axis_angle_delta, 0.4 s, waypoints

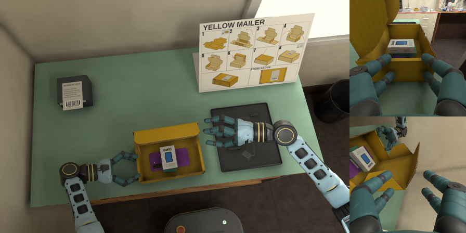R 453 3 244, 23 94 -24, 29 17 94, 54, tips 19 -35 132, 19 35 131, -19 35 131, -19 -35 131. L 410 266 65, 0 -96 -28, -100 1 -2, 51, tips 20 31 131, 19 -36 131, -19 -32 130, -19 37 131. Base. Camera 237 163 1104, 31 -7 -95, -17 -99 1

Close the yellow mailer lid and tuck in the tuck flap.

right position: 3.4 1.6 4.3; rotation: -0.28 0.95 -0.16 20.7; gripper: 5.4; thumb: 0.0 0.0 0.0; index: 0.0 0.0 0.0; middle: 0.0 0.0 0.1; ring: 0.0 -0.1 0.0
left position: -0.1 -0.1 -0.9; rotation: 0.07 0.97 -0.22 1.5; gripper: 5.9; thumb: -0.1 0.6 0.1; index: 0.0 -0.1 0.0; middle: 0.0 -0.5 0.1; ring: 0.0 0.0 0.1
base: 0.0 0.0 0.0
